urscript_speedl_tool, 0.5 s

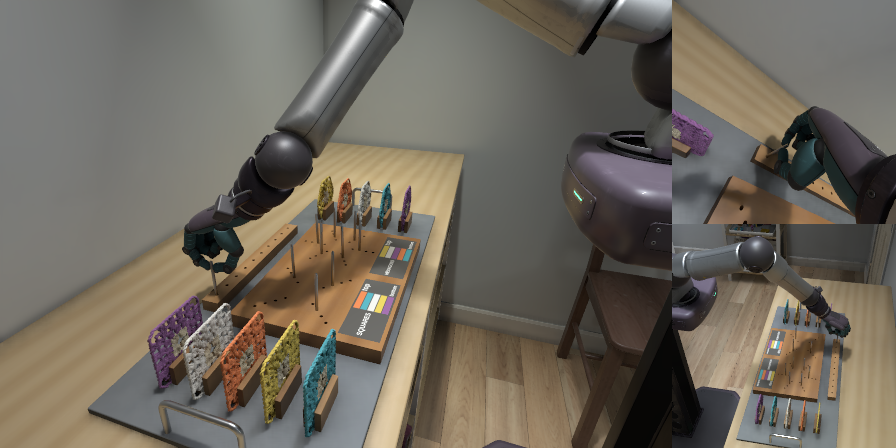R -199 348 554, -9 100 3, -94 -10 34, 0, tips 17 35 106, 19 54 107, 7 44 74, -10 41 66, -21 39 59. Base. Camera 421, 0 43 90, 100 0 0

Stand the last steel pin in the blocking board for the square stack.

speedl(in_tool([-0.001, 0.001, -0.067, 0.00, 0.00, 0.00]), a=5)
rq_move(254)
set_thumb([0.001, 0.007, -0.002])
set_index([0.002, -0.008, -0.002])
set_middle([0.000, 0.000, -0.009])
set_ring([0.000, 0.000, -0.009])
set_little([0.003, 0.002, -0.009])
set_base([0.000, 0.000, 0.000])
